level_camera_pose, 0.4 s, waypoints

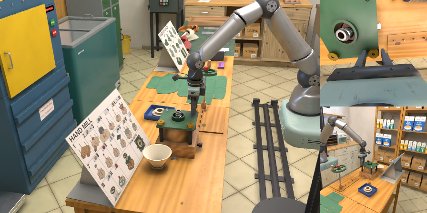R 137 687 1300, 0 100 0, 23 0 97, 42. Base. Camera 851, -1 46 89, 100 2 0
R534672575500600500523500597042 B500500500

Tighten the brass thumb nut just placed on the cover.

R534672575499600500434500575042
